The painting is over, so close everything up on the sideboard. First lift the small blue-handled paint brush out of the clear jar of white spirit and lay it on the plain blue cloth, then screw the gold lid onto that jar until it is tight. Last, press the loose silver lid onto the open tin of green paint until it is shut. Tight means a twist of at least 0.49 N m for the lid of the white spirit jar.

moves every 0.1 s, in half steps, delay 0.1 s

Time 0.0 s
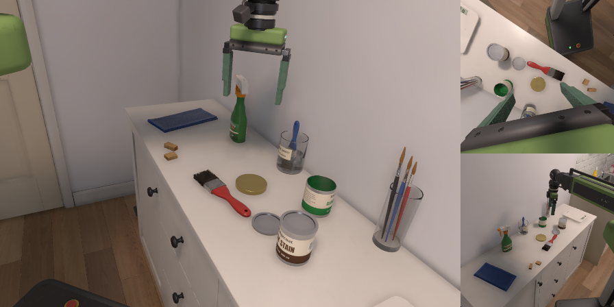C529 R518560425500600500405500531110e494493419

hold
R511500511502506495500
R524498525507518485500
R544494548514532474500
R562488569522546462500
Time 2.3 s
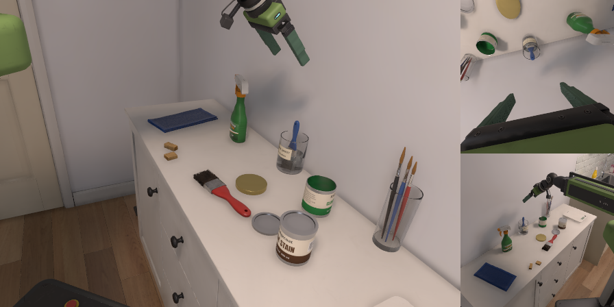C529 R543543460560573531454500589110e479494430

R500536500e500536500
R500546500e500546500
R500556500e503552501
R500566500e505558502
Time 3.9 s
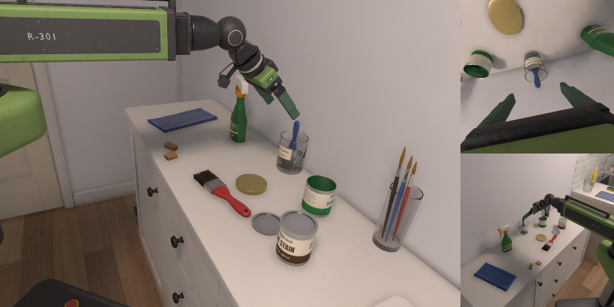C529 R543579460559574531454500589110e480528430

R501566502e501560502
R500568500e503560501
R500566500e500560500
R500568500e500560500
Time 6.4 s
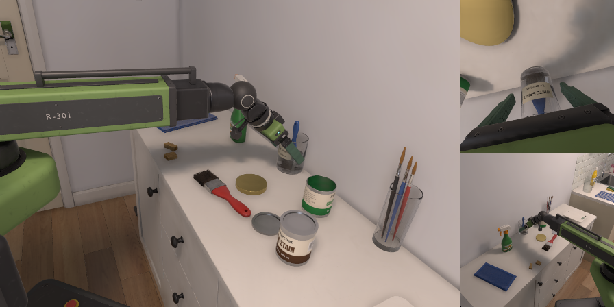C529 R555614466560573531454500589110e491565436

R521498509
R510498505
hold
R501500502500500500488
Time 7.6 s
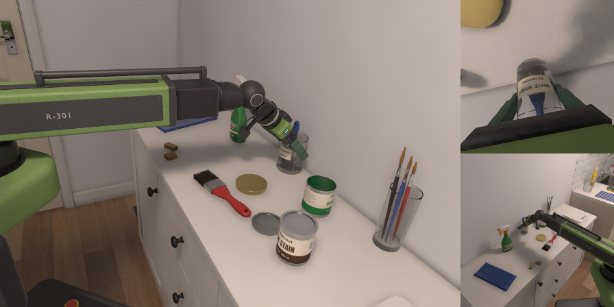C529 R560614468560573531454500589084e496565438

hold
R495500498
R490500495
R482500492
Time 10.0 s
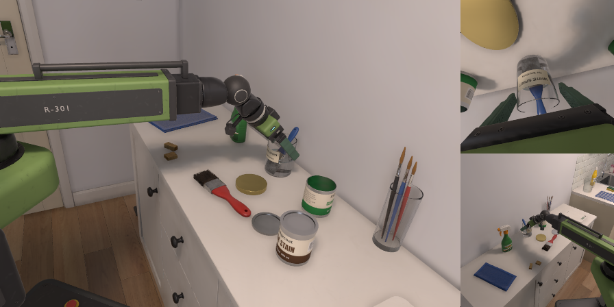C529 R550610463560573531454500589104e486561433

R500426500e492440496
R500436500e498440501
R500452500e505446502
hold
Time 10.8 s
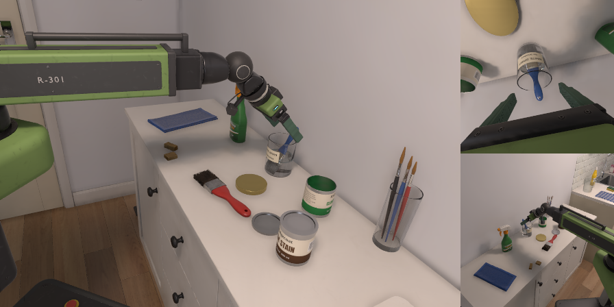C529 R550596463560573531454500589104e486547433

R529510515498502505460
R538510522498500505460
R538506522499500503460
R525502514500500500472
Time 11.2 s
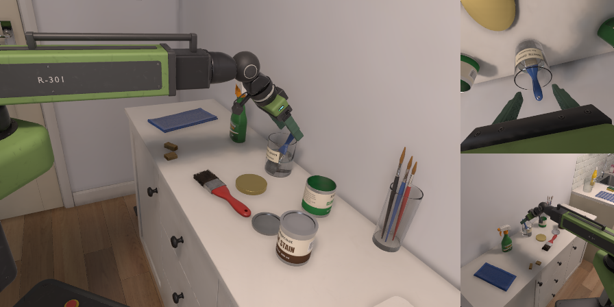C529 R553597465559575530454500589073e490547436

R514500508500500500500
hold
R501498502500500500486
R500498500
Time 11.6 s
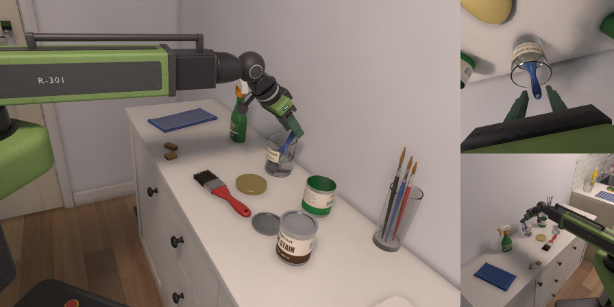C529 R556598467559575530454500589038e494547437

hold
hold
R500500500500500500470
hold
hold
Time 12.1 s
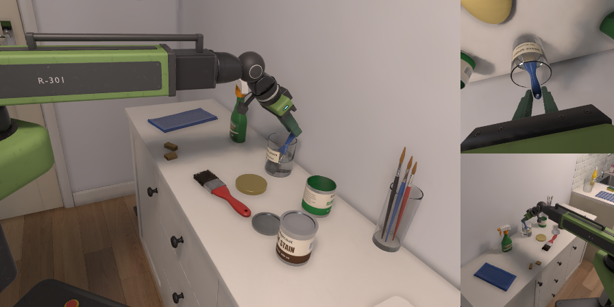C529 R556598467559575530454500589021e494547437

hold
hold
hold
R500496500
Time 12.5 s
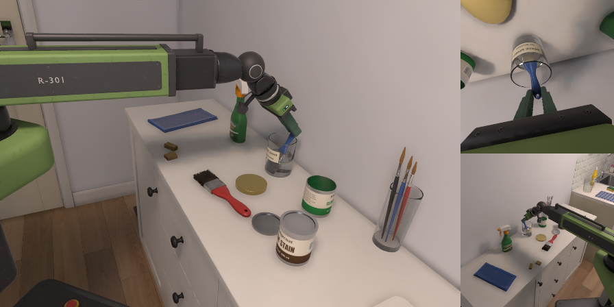C529 R556598467559575530454500589020e494547437

R500486500e503486501
R500472500e503470501
R500454500e500458500
R500438500e497446497
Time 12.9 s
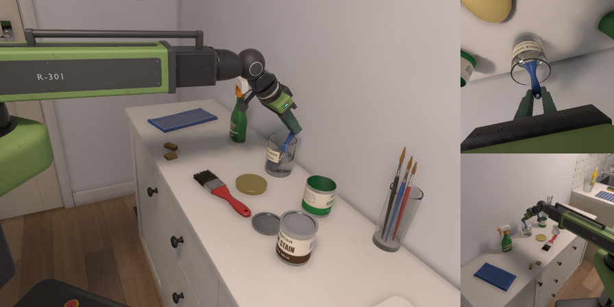C529 R556595467559575530454500589020e494546437

R500430500e495440498
R500430500e495440498
R500430500e497440499
R500432500e497440499
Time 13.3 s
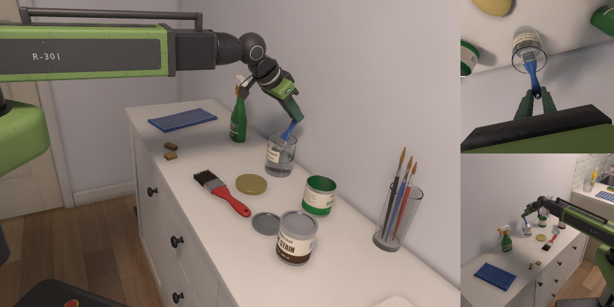C529 R556585467560574531454500589020e493537437

R500432500e500440500
R500434500e500440500
R501434502e500440500
R501434502e500440500
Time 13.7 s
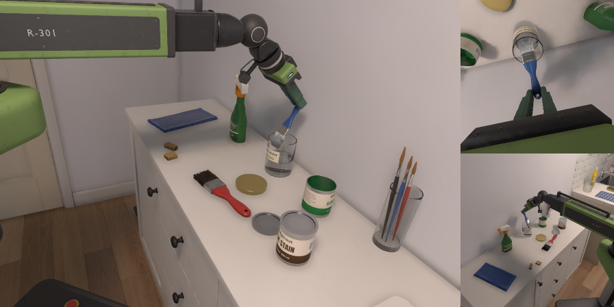C529 R556575467560574531454500589020e493527437

R500440500e503440501
R500452500e508444504
R500470500e505464502
Re505482502
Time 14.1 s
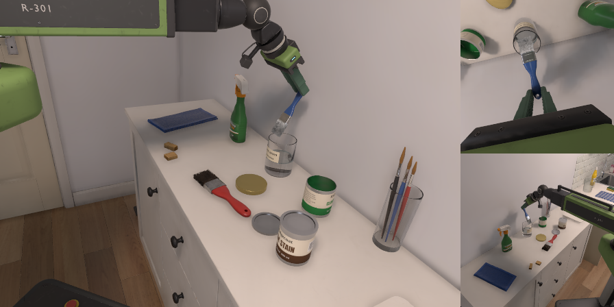C529 R556566467559575531454500589020e493517437

hold
hold
R482492520492484490500
R462484542481468479500
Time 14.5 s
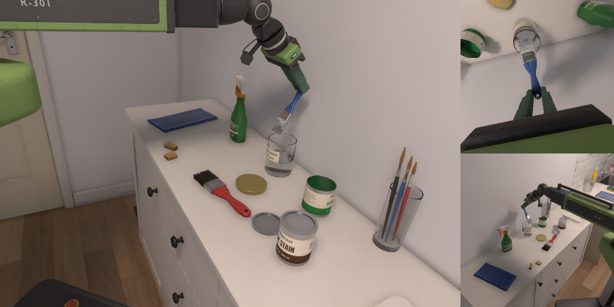C529 R556565467559575530454500589020e494515437

R433470572469446463500
R413462593458430452500
R404456609449418444500
R404456619445414439500
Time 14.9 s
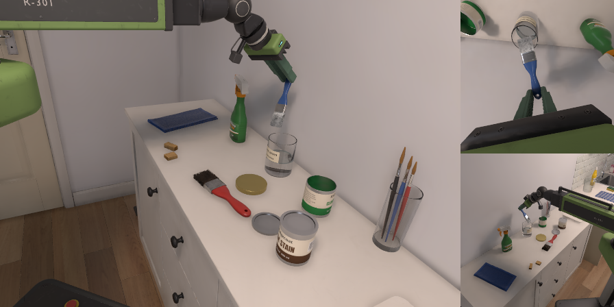C529 R546561478563569536433526570020e483515442

R408460624440414437500
R411468627437414436500
R409478628432414438500
R406486625428414439500
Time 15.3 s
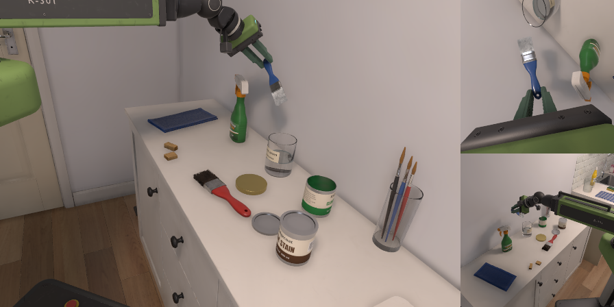C529 R533555495566561544426562526020e468514452

R398500620425414443500
R388512611425414447500
R378526597422412452500
R372536586422412459500
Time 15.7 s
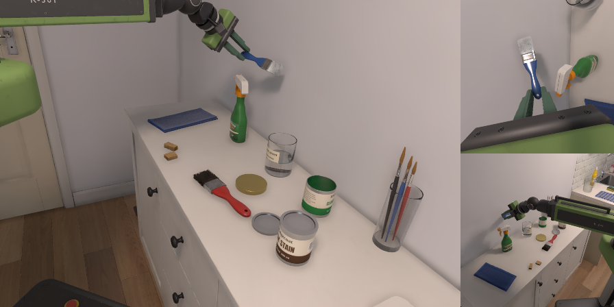C529 R514554517562560551458580458020e456514464

R365546572422412463500
R358554560422412469500
R354558544424412473500
R352560532426410479500
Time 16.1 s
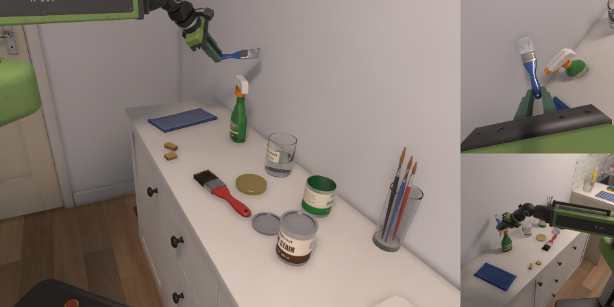C529 R493561529551570550505556417020e445514474

R351560524430410484500
R353558519431410487500
R366552514440416493500
R383544514447424496500
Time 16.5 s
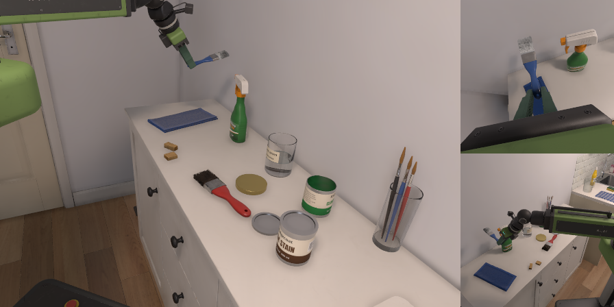C529 R469571533536584541552519416020e433514483

R412532510460440500500
R437522509472456500500
R463514505484474502500
hold
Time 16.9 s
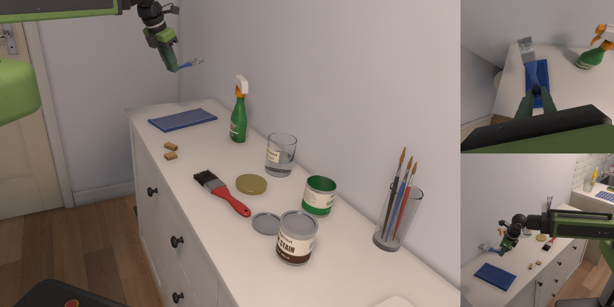C529 R455575535526591532575502434020e427514491

hold
R498500501
hold
hold
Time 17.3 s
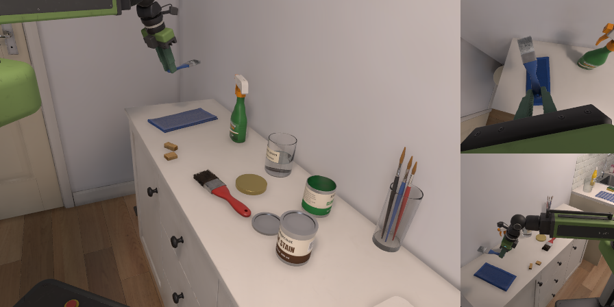C529 R453576535524592531579500438020e427514492

R500502500
R500510500e498510501
R500522500e498522501
R500536500e498538501
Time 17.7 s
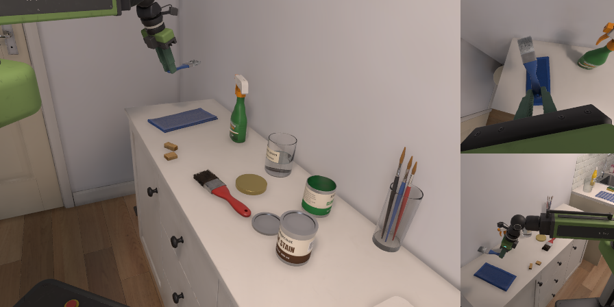C529 R453577535524592531579500438020e427515492

R500550500e501548502
R500564500e502556506
R500572500e505560509
R500574500e505560509
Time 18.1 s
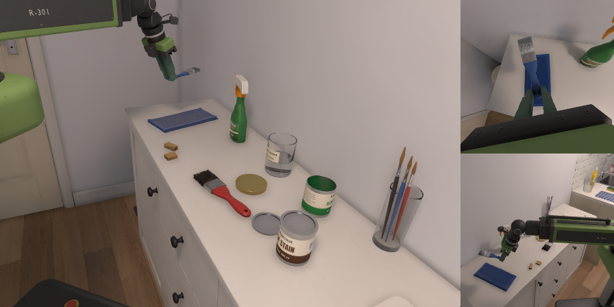C529 R453585535523592530579500438020e427522492

R500570500e502560506
R500570500e501560504
R500570500503500497500e501560502
R500568500e501560502
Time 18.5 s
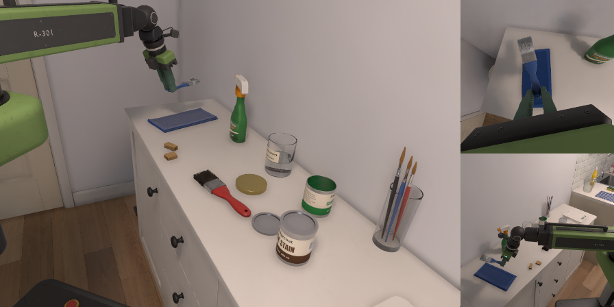C529 R453595535523593529579500438020e427532493

R500572500e501560504
R500570500e501560502
R501570502e501560504
R501570502e501560502
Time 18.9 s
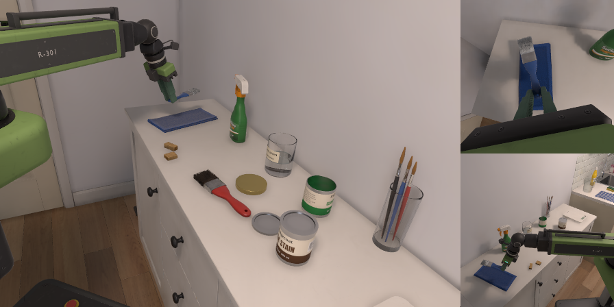C529 R453605535523593529579500438020e427542493

R500570500e501560502
R500570500e500560500
R500568500e500560500
R500566500e499560498
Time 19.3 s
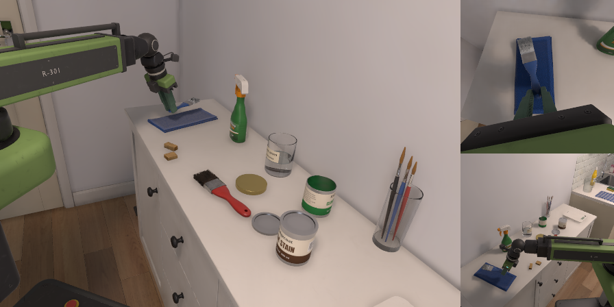C529 R453615535523593529579500438020e427552493

R500560500e496560495
R500548500e495552493
R500532500e496534495
hold
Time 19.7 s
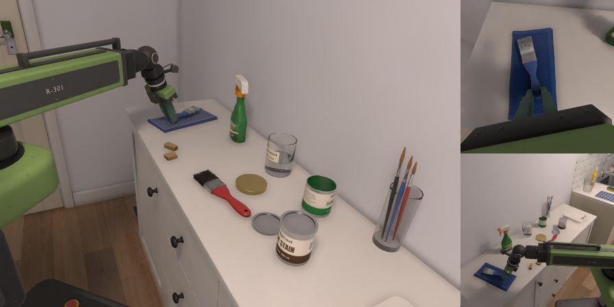C529 R453624535524592530579500438020e427561492

hold
hold
hold
R500500500500500500524
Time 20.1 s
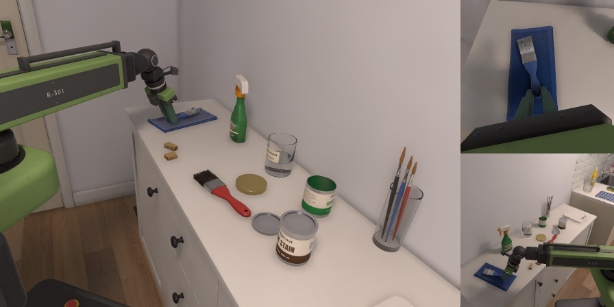C529 R453625535524592531579500438020e426563492

hold
hold
hold
hold
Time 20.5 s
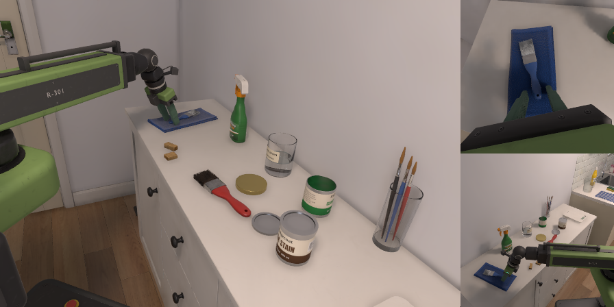C529 R453625535524592531579500438044e426563492

hold
hold
hold
hold
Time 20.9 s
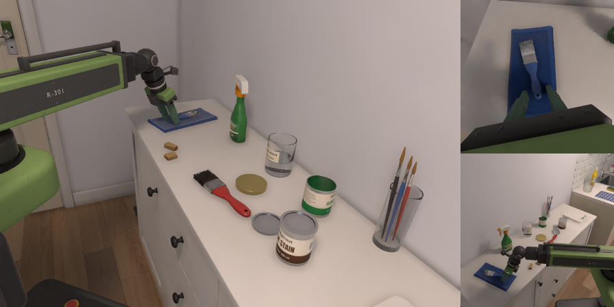C529 R453625535524592531579500438044e426563492

hold
hold
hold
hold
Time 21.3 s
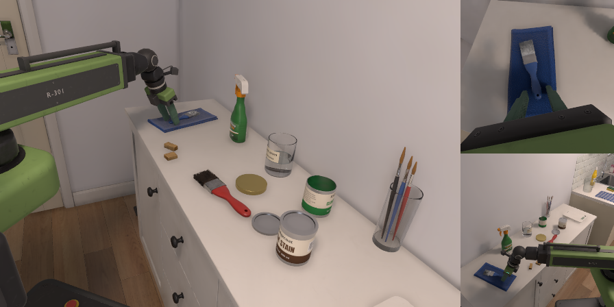C529 R453625535524592531579500438044e426563492

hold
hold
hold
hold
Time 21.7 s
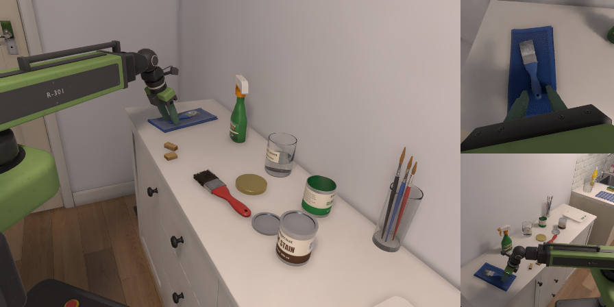C529 R453625535524592531579500438044e426563492

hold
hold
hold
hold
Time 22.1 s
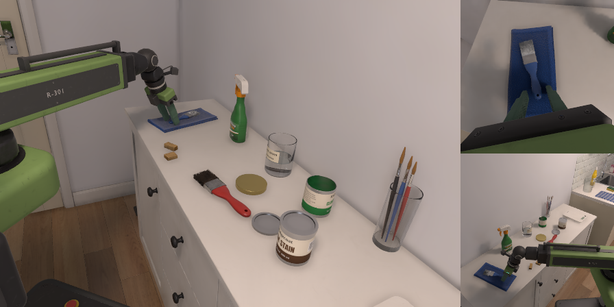C529 R453625535524592531579500438044e426563492

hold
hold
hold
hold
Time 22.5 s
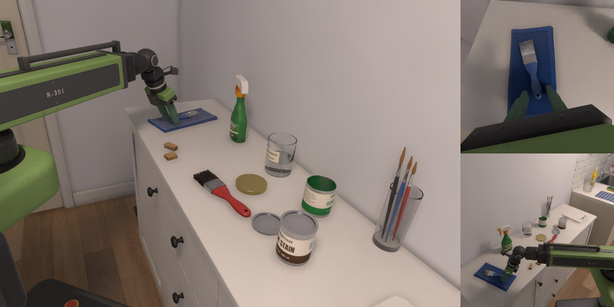C529 R453625535524592531579500438044e426563492

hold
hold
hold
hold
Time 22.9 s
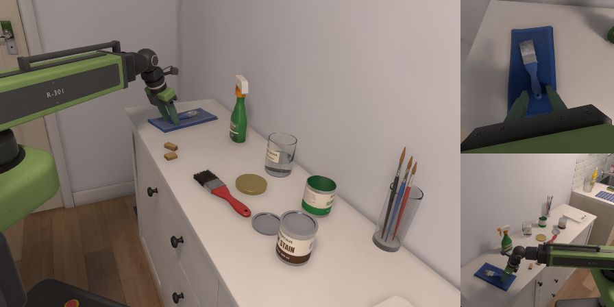C529 R453625535524592531579500438044e426563492

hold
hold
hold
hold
